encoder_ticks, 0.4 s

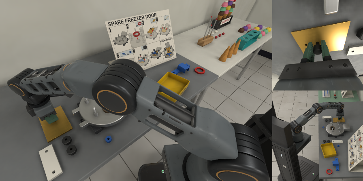R joints 24 59 53 0 68 -57, 619 -251 34, 0 0 -100, -55 84 0, 23. Torso joints 456. Base. Camera 311 108 529, -8 -70 -71, -100 9 2
2324,2717,2648,2049,2826,1394,23,456,0,0,2048

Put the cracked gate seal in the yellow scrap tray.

2324,2714,2650,2049,2827,1395,39,456,0,0,2048
